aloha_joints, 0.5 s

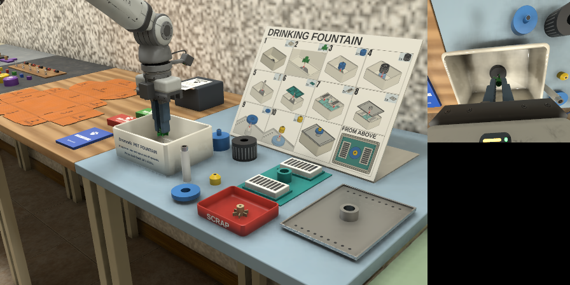R joints -23 44 81 0 56 12, 635 250 78, -1 0 -100, 19 -98 0, 12. Torso joints 497. Camera 150 -690 444, 52 77 -37, 82 -57 -6
[-0.409, 0.760, 1.416, 0.004, 0.972, 0.214, 0.11, 0.497]

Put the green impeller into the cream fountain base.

[-0.411, 0.772, 1.423, 0.007, 0.951, 0.214, 0.00, 0.497]
